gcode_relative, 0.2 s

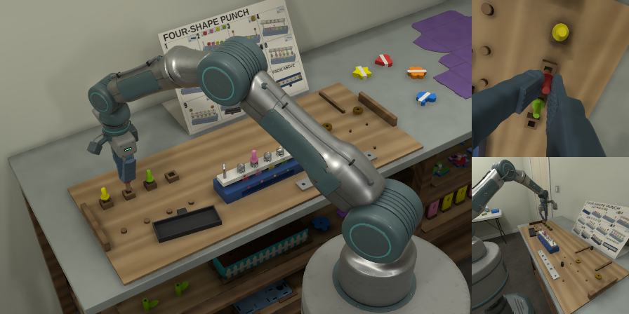R 672 209 81, 1 0 -100, 99 -17 1, 11. Base. Camera -482 761 1174, 60 -47 -65, -64 -77 -4

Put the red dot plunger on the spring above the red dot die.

G91 G1 X-18.7 Y-26.4 Z29.9 A0.0 B0.0 C0.0 S0.0
